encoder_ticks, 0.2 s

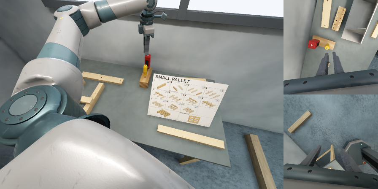R joints 109 90 -108 117 -89 91 -39, 424 -543 278, 0 0 -100, -91 40 0, 76. L joints 91 56 -84 91 91 -97 -5, 633 405 321, 0 0 -100, -66 -75 0, 16. Torso joints 773. Base. Head 37 54. Camera 113 44 729, 47 36 -81, 61 -80 0
3292,3068,821,3379,1031,3083,1607,76,3088,2680,1093,3084,3084,943,1987,16,773,0,0,2048,2472,2660

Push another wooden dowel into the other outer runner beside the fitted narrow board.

3294,3069,823,3380,1032,3086,1607,76,3055,2606,1077,3065,3056,985,1976,16,771,0,0,2048,2472,2660
